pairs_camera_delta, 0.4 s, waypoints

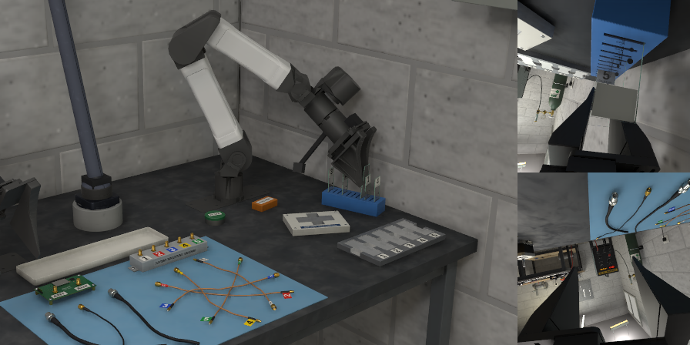R -379 138 1343, 68 70 -23, 57 -31 76, 75. L 220 16 1860, 65 74 -18, 52 -26 81, 25. Camera 695, 2 -94 -33

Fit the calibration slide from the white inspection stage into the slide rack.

L: position x=-1 y=+3 z=+0 rotation rx=+0.9 ry=+0.2 rz=-0.6 grip=-4
